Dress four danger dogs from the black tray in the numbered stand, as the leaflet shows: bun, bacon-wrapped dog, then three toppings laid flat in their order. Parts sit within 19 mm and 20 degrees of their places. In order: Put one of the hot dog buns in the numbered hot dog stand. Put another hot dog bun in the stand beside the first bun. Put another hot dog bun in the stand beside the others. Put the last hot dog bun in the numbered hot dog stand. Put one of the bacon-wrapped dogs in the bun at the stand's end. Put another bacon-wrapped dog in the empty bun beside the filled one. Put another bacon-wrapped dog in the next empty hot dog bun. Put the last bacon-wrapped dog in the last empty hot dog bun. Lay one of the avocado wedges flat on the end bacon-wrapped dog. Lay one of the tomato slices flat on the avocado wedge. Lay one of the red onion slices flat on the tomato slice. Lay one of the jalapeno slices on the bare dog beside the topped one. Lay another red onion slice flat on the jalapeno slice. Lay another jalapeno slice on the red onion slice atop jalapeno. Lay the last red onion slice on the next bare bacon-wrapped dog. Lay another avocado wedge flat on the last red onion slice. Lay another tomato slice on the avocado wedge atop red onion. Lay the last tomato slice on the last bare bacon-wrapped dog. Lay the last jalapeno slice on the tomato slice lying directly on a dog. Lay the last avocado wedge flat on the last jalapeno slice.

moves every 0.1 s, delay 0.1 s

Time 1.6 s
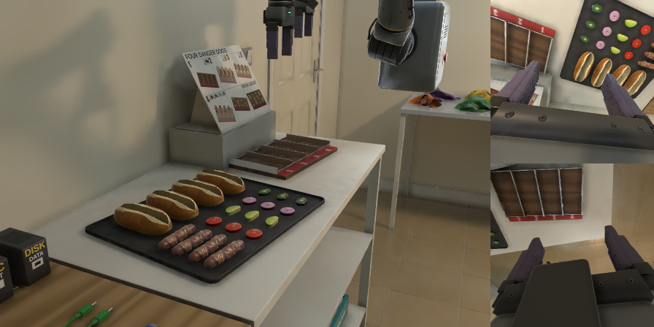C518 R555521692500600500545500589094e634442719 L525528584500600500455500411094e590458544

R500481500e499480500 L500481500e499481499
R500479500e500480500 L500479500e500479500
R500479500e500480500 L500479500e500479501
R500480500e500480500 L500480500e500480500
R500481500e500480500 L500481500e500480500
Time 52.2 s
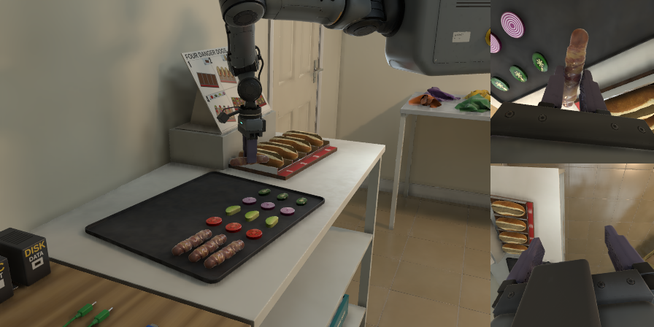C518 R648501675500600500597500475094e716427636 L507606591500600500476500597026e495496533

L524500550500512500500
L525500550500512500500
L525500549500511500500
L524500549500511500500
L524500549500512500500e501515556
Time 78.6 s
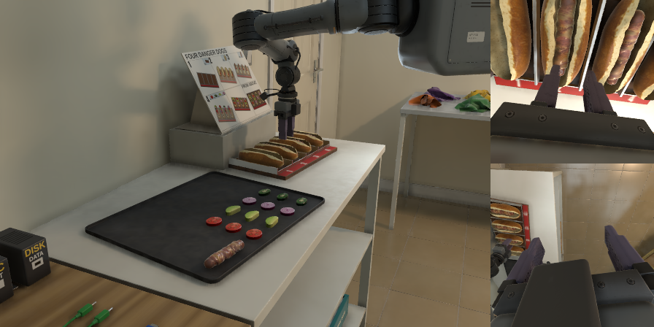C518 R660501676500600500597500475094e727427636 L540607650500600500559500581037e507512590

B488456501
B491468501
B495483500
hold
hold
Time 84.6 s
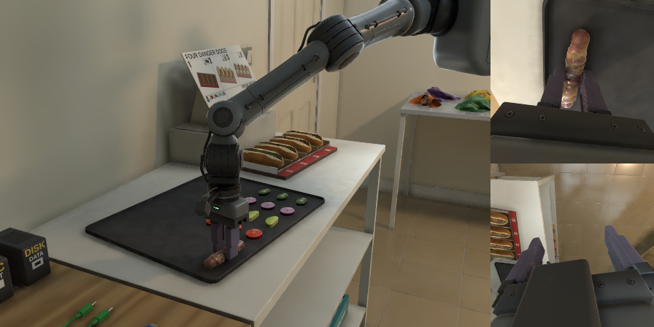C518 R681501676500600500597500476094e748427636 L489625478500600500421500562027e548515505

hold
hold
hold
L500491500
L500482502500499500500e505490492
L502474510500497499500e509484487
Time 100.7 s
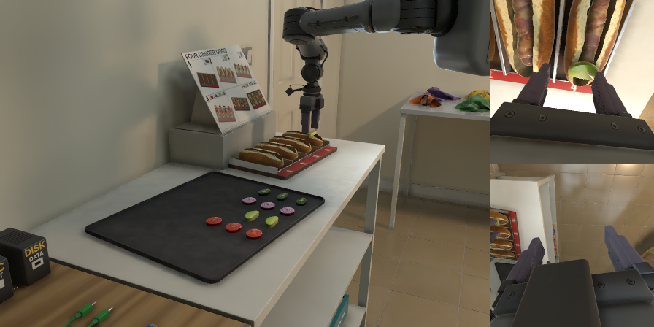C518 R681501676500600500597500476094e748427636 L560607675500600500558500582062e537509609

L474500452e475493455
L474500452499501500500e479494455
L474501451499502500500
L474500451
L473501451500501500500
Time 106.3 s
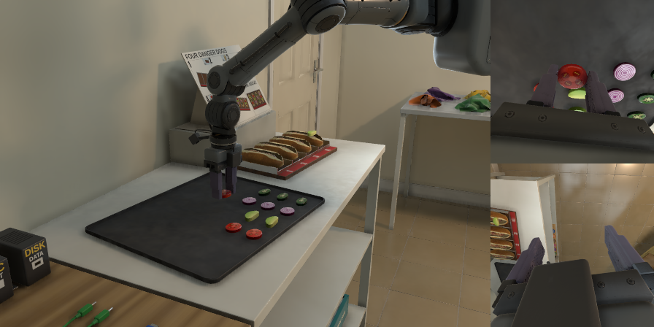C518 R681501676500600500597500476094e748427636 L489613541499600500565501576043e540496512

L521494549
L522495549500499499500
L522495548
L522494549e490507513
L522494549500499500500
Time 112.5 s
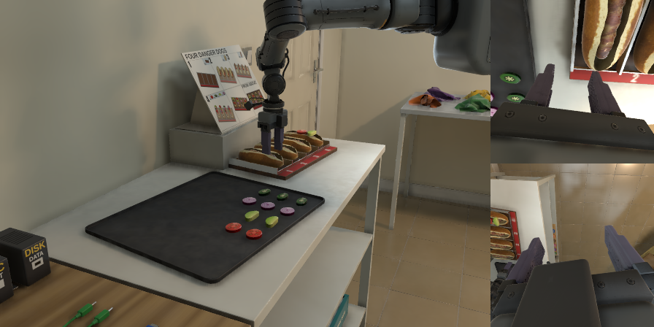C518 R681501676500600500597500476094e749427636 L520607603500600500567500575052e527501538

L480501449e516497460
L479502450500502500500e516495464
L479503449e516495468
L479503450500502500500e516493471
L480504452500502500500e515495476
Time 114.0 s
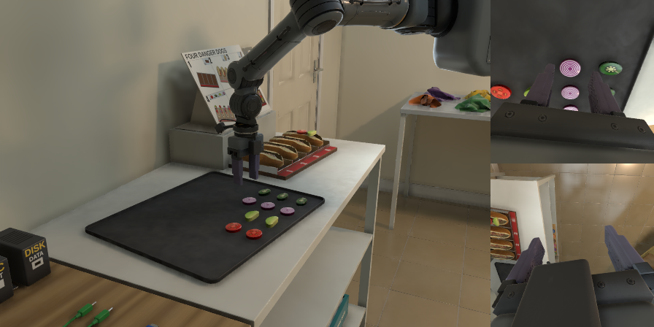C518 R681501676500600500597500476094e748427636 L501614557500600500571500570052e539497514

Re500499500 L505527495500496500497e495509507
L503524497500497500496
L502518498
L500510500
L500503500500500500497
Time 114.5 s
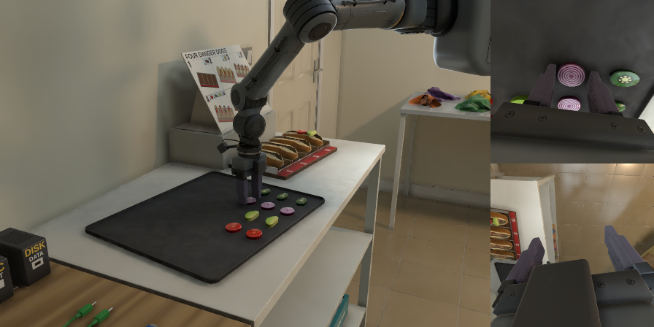C518 R681501676500600500597500476094e748427636 L503627555500600500567500574048e536501518

hold
L500499500500500500497
L500500500
L500500500500500500497
hold
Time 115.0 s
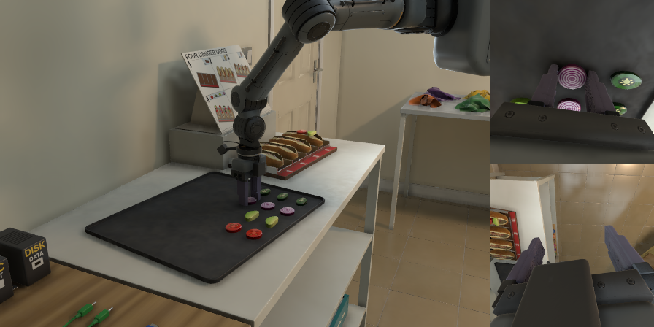C518 R681501676500600500597500476094e748427636 L503628555500600500567500574041e535501519

hold
L500492500
L501483501500500501500
L502473508
L505468517500499500500e508496489
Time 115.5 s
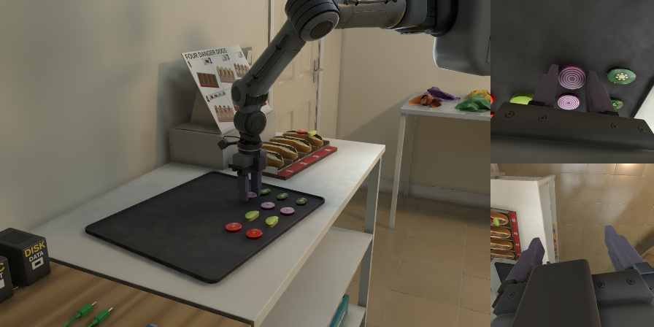C518 R681501676500600500597500476094e748427636 L504620556499600500567500574041e538499515

L510473532
L514482544
L515487551500499500500
L515489551
L516490550500499500500
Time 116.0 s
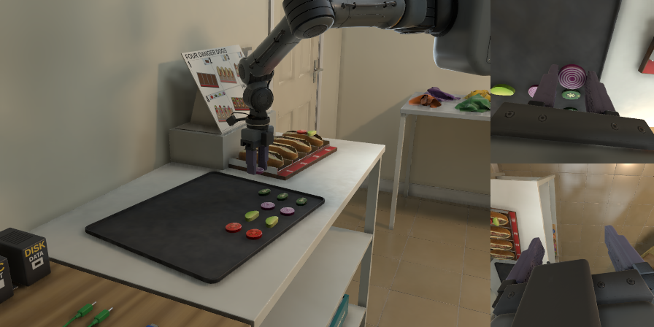C518 R681501676500600500597500476094e748427636 L510611576499600500565500576041e535499519

L516490551500499499500
L516493551500499499500
L516496551500499500500
L516499551500499500500
L516499551500499500500
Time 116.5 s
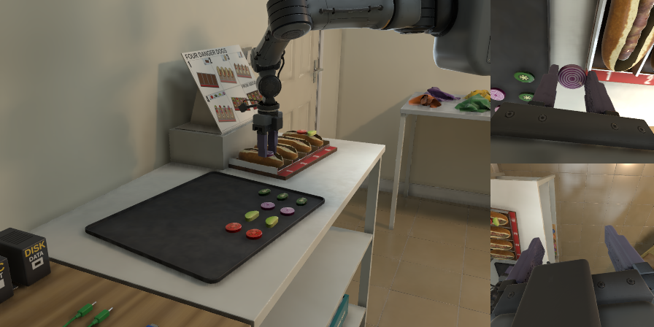C518 R681501676500600500597500476094e748426636 L520607607500600500564500577041e525502543

L516500551500499500500
L516500551500499500500e494502549
L516500551501499500500e498501549
L515499551501499500500e501502549
L516501550500499500500e504502551
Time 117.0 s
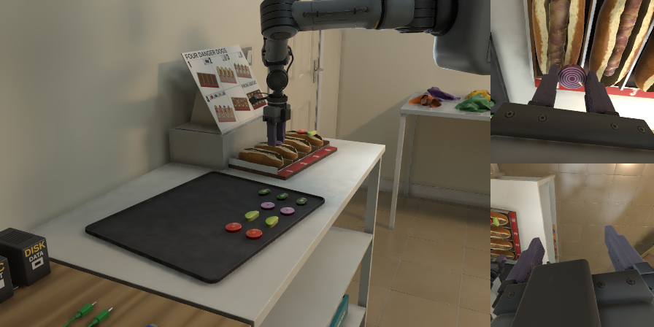C518 R681501676500600500597500476094e748426636 L528607633500600501562500578041e523503565

L516500551500499500500
L515499551500499500500
L516499551500498500500
L516500551
L516500550
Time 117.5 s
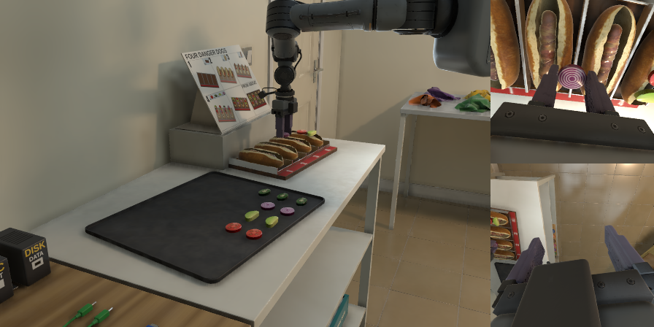C518 R681501676500600500597500476094e748427635 L537607661500600500560500580041e528505592

L516500550500499500500
L516500551
L515500548501499501500
L513501543
L510503534500499500500
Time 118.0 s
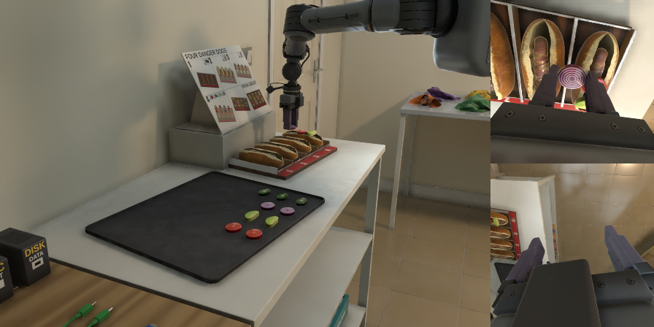C518 R681501676500600500597500476094e748427635 L546607690500600500559500581041e547509622

L507504524500499500500
L504503512
L501501504
hold
hold
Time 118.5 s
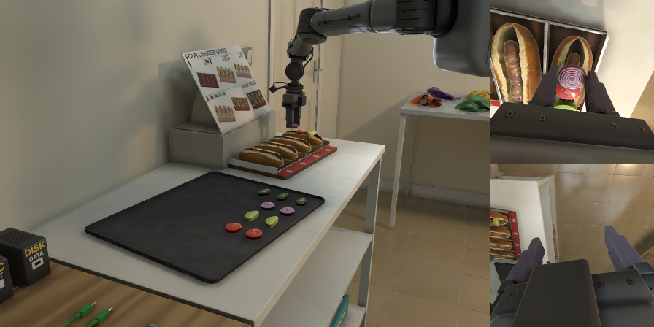C518 R681501676500600500597500476094e748427635 L548608696500600500558500581041e554511628

L499508500
L499515500500500500512
L500513499
hold
hold
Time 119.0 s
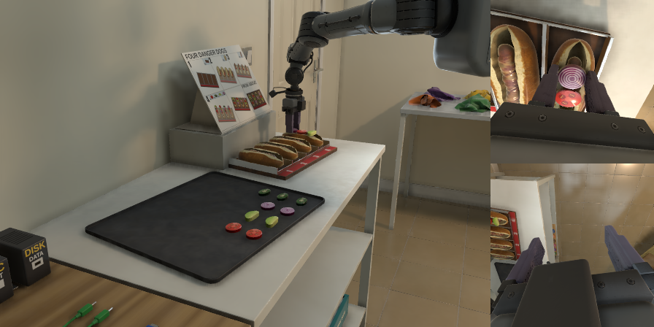C518 R681501676500600500597500476094e748427635 L548613696500600500558500581048e556513629

hold
hold
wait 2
L500493500
L499487498500500499503
L495486485
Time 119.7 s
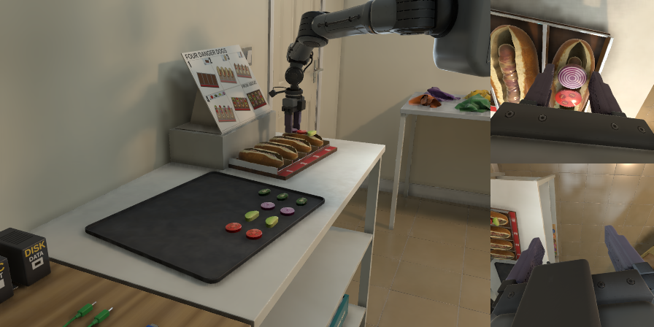C518 R681501676500600500597500476094e748427635 L548611696500600500558500581053e554512628

L491489468e466486472
L487494456499501500500
L486498452
L486501448500501500500
L485500448500502500500
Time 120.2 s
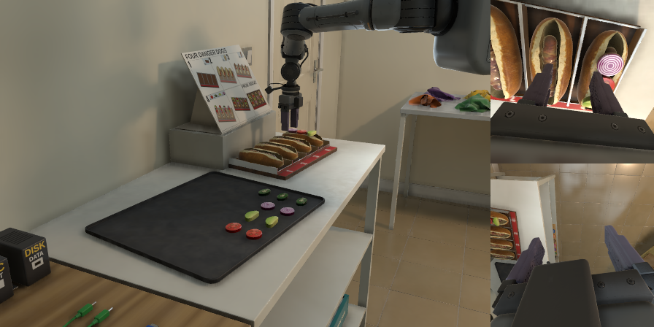C518 R681501676500600500597500476094e749426636 L542607676500600500559500581056e535506607

L485500449
L486500449500501499500
L486500449500501499500
L486500449499502500500
L485500449
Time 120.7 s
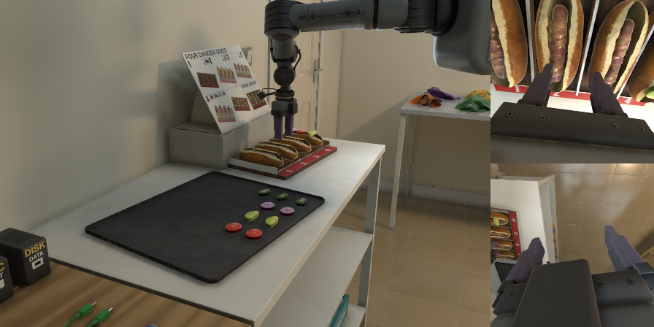C518 R681501676500600500597500476094e749426636 L534607651500600501561499579056e526505585

L485501449500501500500
L485501449500501500500
L486500449500502499500
L485500449
L485500449499501500500
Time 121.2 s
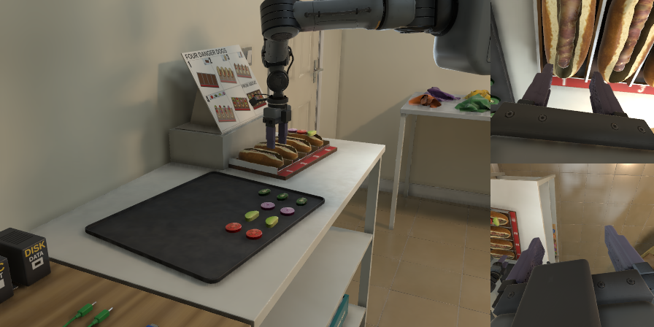C518 R681501676500600500597500476094e749426636 L525607620500600501564499577056e524503552

L486500449499501500500
L486500449500502500500e514498453
L485501449e516498455
L486503450500501500500e518498458
L486505453500501500500e517495464
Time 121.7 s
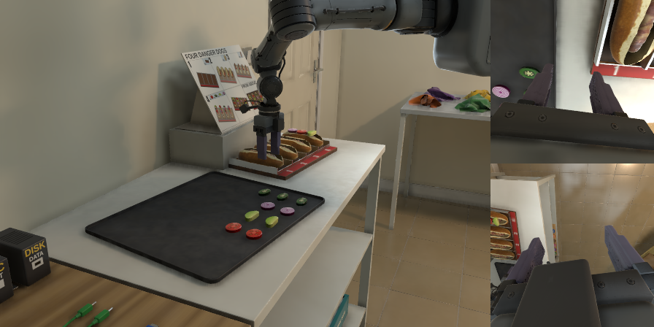C518 R681501676500600500597500475094e748426636 L517607592500600500565500576056e531501527

L488508456500501500500e515496472
L491510468500501500500e510498483
L494511481500501500500
L497508491
hold
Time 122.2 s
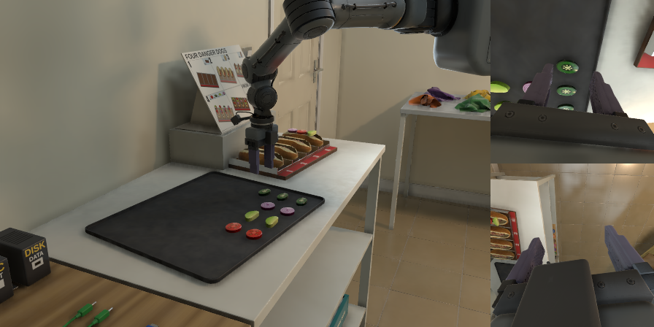C518 R681501676500600500597500476094e748427636 L512612574500600500567500574056e536499519

hold
hold
hold
L503509498
L506520495
L507526494500499501500
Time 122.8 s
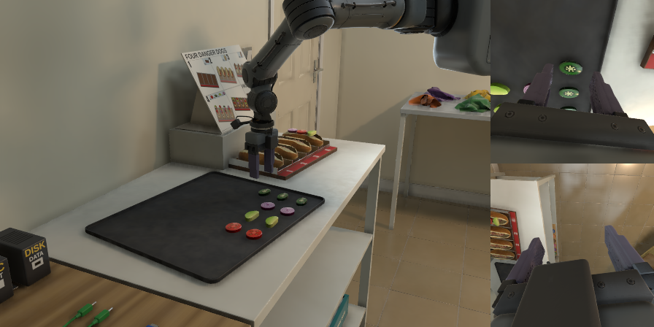C518 R681501676500600500597500476094e748427636 L513615573500600500567500574056e535499519

L506527495500498501497
L503524497
L501519499
L500510500
L500503499500500500497
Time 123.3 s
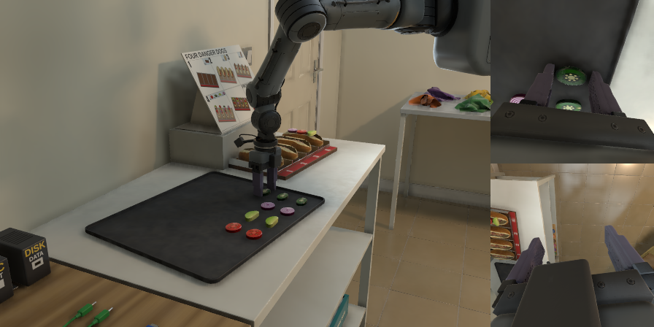C518 R681501676500600500597500476094e748427636 L515628571500600500566500575053e532501526

hold
L500500500500500500497
hold
L500500501500500500497
hold
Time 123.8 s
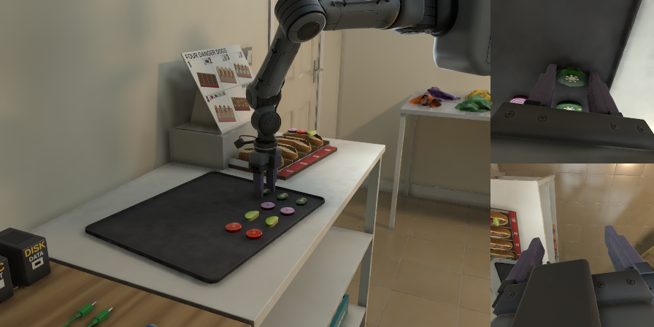C518 R681501676500600500597500476094e748427636 L515628571500600500566500576046e532501526

hold
hold
L500491500500500499500
L501482501
L503472506
L506465515
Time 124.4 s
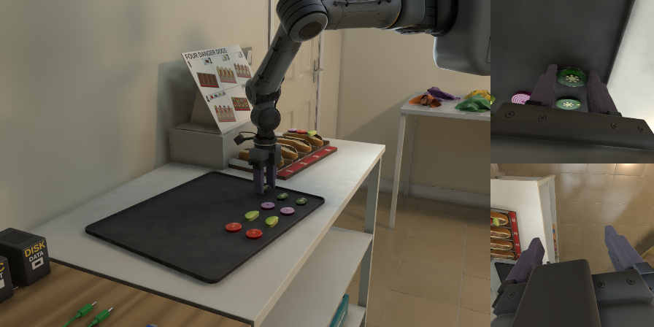C518 R681501676500600500597500476094e748427636 L515624572500600500566500576045e533500523

L510466528500499500500
L514472539
L517481546500499500500
L518489549500498500500
L519495550
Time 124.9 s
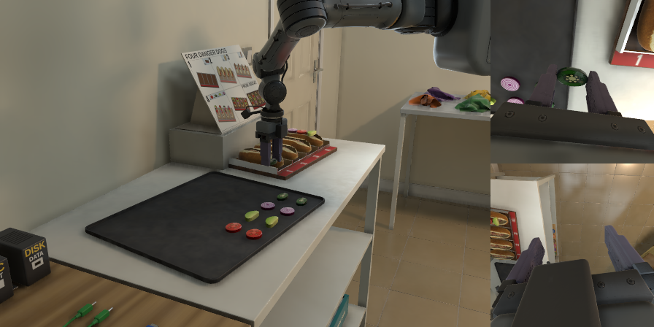C518 R681501676500600500597500476094e748427636 L522607591500600500564500577045e530500530

L520499550500499499500
L519500550500499499500
L519500550500498500500
L519500551e492504553
L519500550500499500500
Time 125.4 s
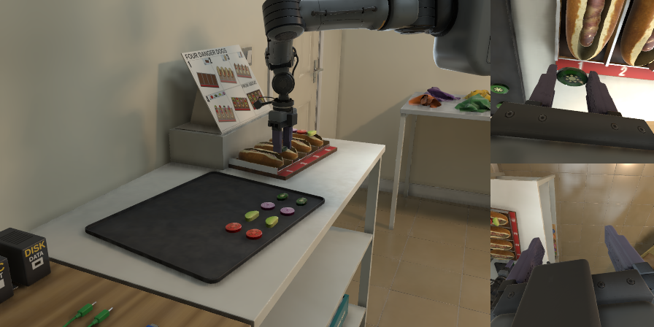C518 R681501676500600500597500476094e748427636 L532607615500600500562500578045e524503551

L518499551500499500500
L519500550500499500500
L520500550500498500500
L519500549
L518501547500499500500e513501547
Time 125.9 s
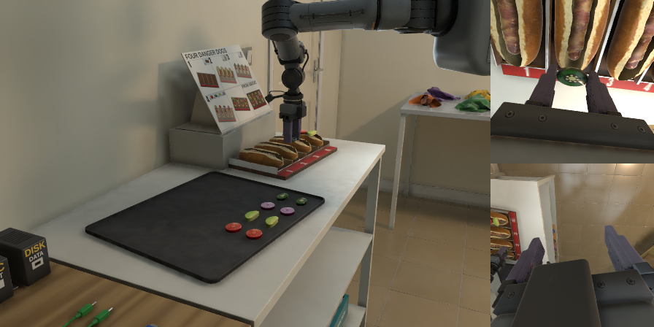C518 R681501676500600500597500476094e748426636 L544607646501600500560500580045e526506585

L516501544
L512502535501499500500
L509504523
L505504511500499500500
hold
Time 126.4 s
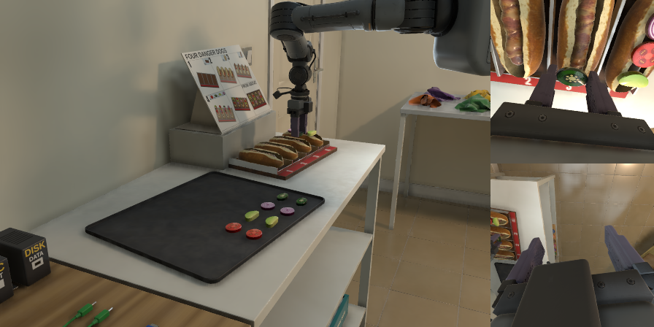C518 R681501676500600500597500476094e748427636 L550608664501600500559500581045e532507600

hold
hold
L499508500500500501500
L498516500500500501512
L499512499
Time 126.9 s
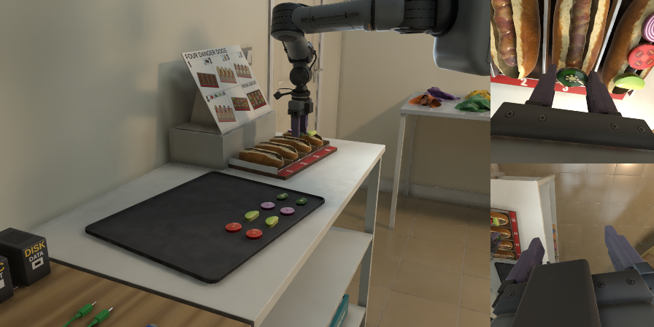C518 R681501676500600500597500476094e748427636 L551611665500600500558500581045e533509602

L499504499
hold
hold
hold
hold
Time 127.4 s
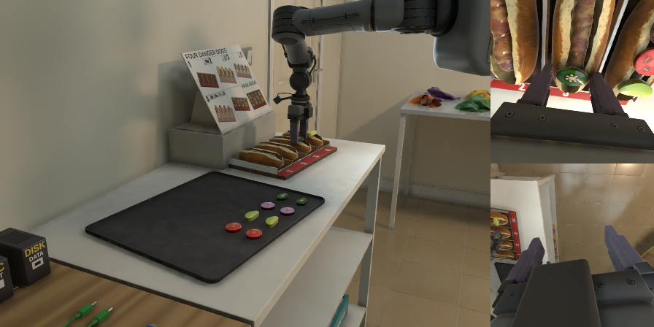C518 R681501676500600500597500476094e748427636 L550613665500600500558500581057e533509602

hold
L500493501
L499487498500500500495
L495486484
L490489466
L486493454
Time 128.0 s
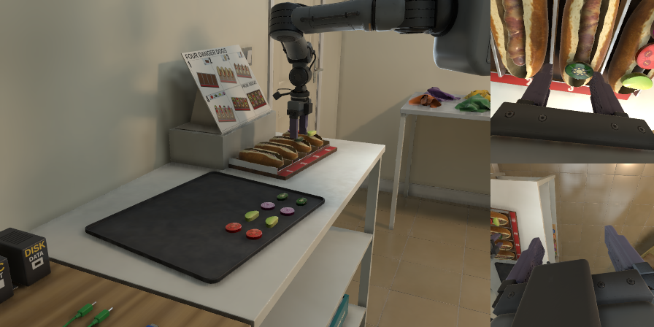C518 R681501676500600500597500476094e748427636 L549608660500600500558500581057e531507599

L484498450
L483501447500501500500
L483501446
L483500447
L483500447
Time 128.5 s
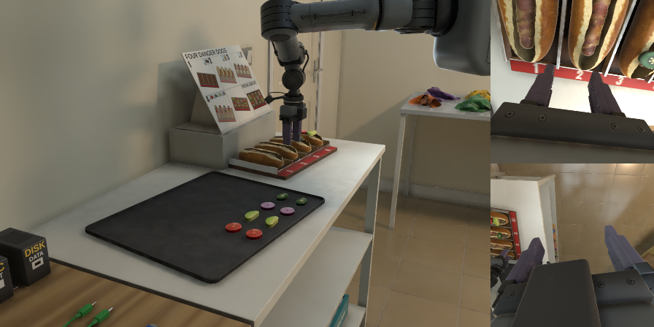C518 R681501676500600500597500476094e748427636 L540607632499600501559500581052e523505571

L483500447
L484500447
L484500447
L483501446500501500500e516494447
L483500447e520495449
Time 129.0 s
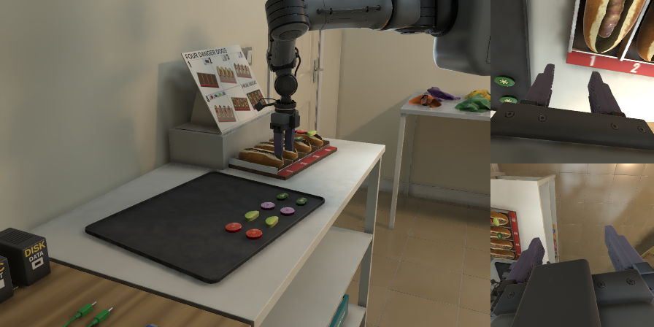C518 R681501676500600500597500476094e748427636 L529607599500600500559500581052e528501535

L483500447e521494452
L483502448e523493456
L483503447e524495460
L483502447
L483502447
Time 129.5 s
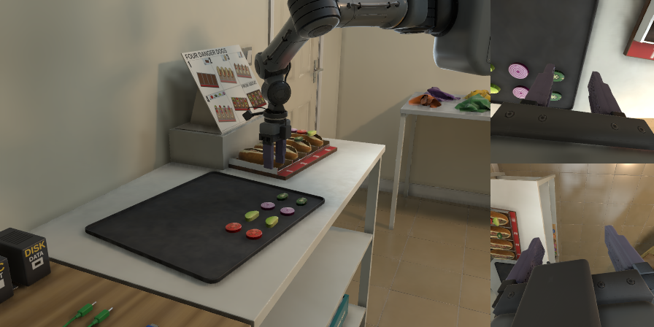C518 R681501676500600500597500476094e748427636 L520608570500600501560500580052e540498512

L484504449
L485505454500501500500e518494481
L489509466e511499489
L493511479e505503495
L497508490e501503499
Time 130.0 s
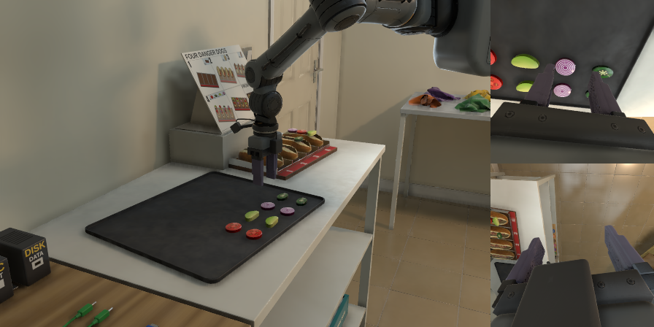C518 R681501676500600500597500476094e748427636 L514611550500600501560499580052e548495503

hold
hold
hold
L503509498499499500500
L506519495499497500500
L508526495500497500500
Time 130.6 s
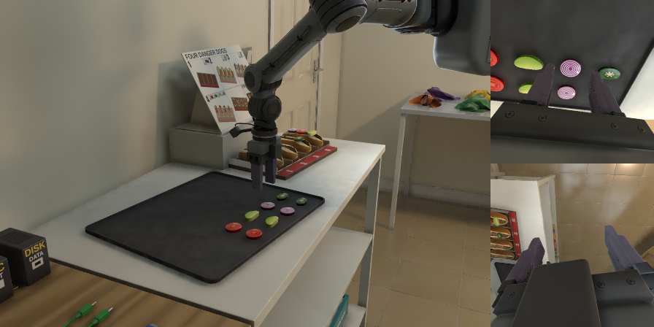C518 R681501676500600500597500476094e748427636 L514615548500600500559500580052e547496504

L507527495500497500497
L504524498500498501496e494510505
Re499501499 L501518499e496510505
L500510500
L499503500500499500497
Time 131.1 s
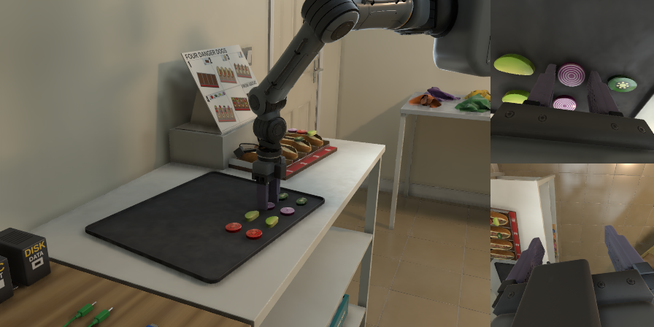C518 R681501676500600500597500476094e748427636 L516627546499600500556501583048e544501507

L500500500
L501499500500500500497
hold
L500500500500500500497
hold
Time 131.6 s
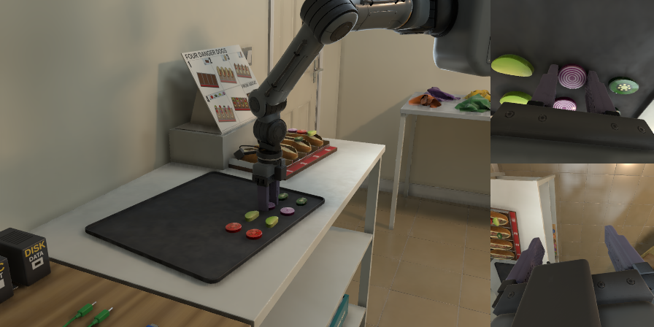C518 R681501676500600500597500476094e748427636 L516627546499600500556501583042e544501507

hold
L500492500500500499500
L500482502
L502473509
L504468520e505492495
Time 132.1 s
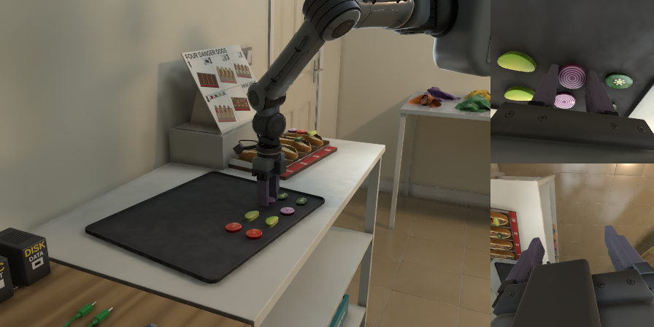C518 R681501676500600500597500476094e748427636 L517620548500600500556500583041e546497505

L507473534e497500503
L509482546
L511488552500501500500
L511490553e477508528
L511490552e478510531
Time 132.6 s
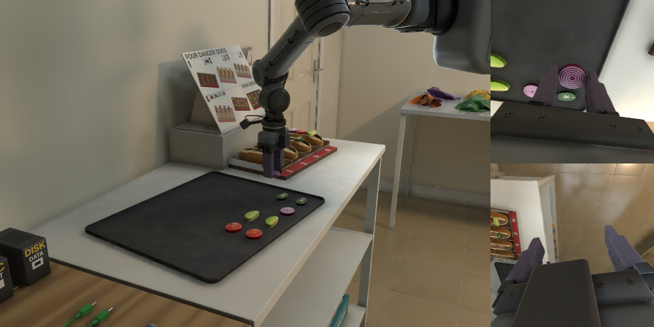C518 R681501676500600500597500476094e748426636 L522610572500600500557500582041e539499513

L511490553
L511493553
L511497553
L511499553500501499500
L511499554
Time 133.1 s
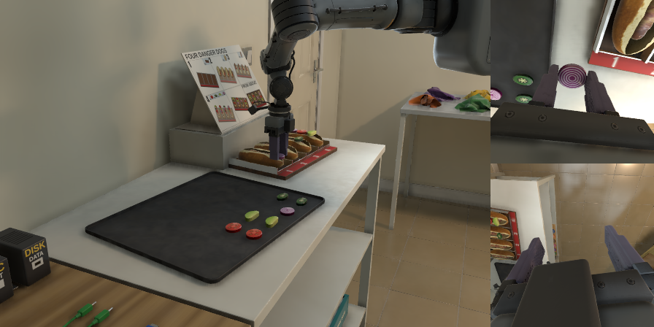C518 R681501676500600500597500476094e748426636 L528607601500600500557500582041e527502537

L511500553
L511500553
L511500552
L511500553e498500553
L511500553
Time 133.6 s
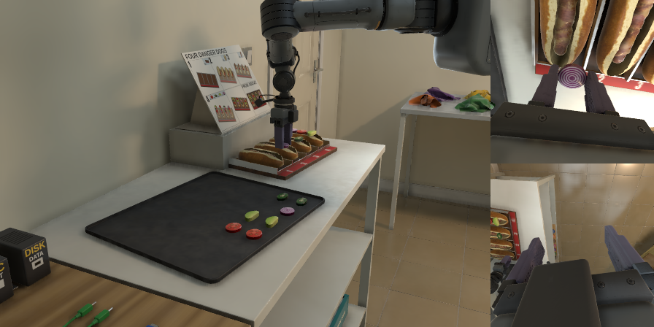C518 R681501676500600500597500476094e748426636 L534607630501600499557500582041e523503566

L510499554
L511500553
L511500553501501500500
L511500550
L510501546
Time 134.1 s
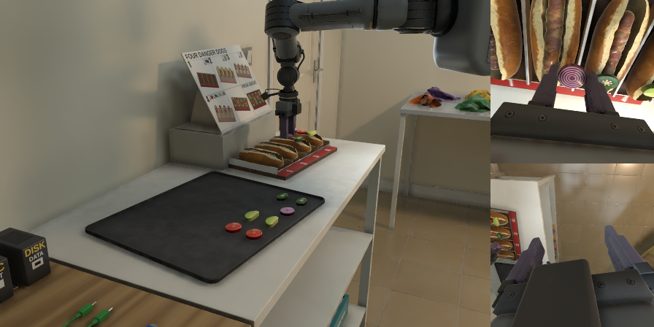C518 R681501676500600500597500476094e748426636 L540607659501600500558499582041e529505594

L507502536e515502536
L505503525e512501525
L502502512e507499514
L501501504e502500504
hold
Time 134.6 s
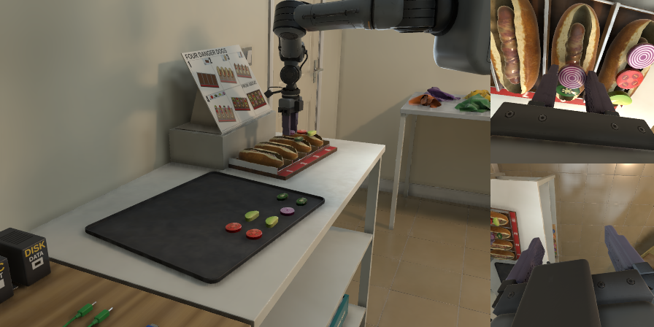C518 R681501676500600500597500476094e748426636 L543608671501600500558499582041e534505606

hold
hold
hold
L500509500500500501500
L500516500500500501512
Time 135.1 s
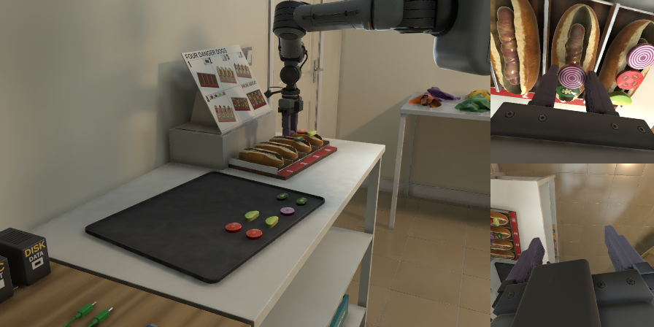C518 R681501676500600500597500476094e748426636 L542608671501600500558499582041e534506605

L501512499
hold
hold
L500500501
hold
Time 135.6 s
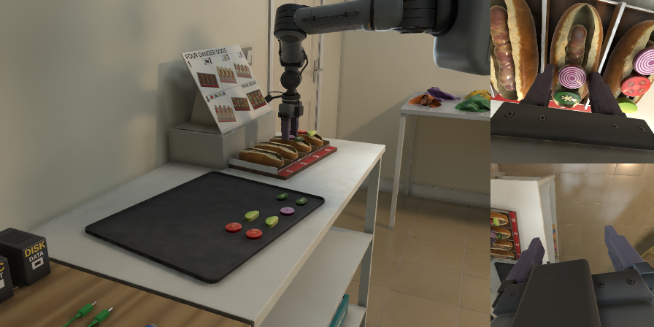C518 R681501676500600500597500476094e748426636 L542613671500600500558500582053e535508606

L500500500
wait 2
L500493500
L499487497499500500503
L497486483
L495490466
